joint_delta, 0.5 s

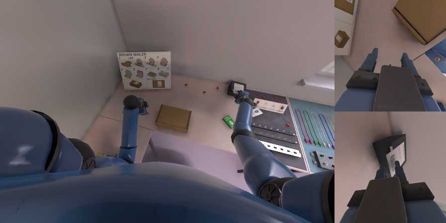R joints 22 36 44 22 -24 -116, 776 -455 79, 83 -17 -53, 52 -10 85, 28. L joints 4 -2 125 4 -98 -68, 482 230 138, 42 -4 -91, -82 -43 -37, 68. Torso joints 650. Base. Camera 97 11 809, 50 8 -86, 17 -99 0

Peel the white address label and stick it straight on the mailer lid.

R501495518490487511472 L498502498499500501500 B500500500
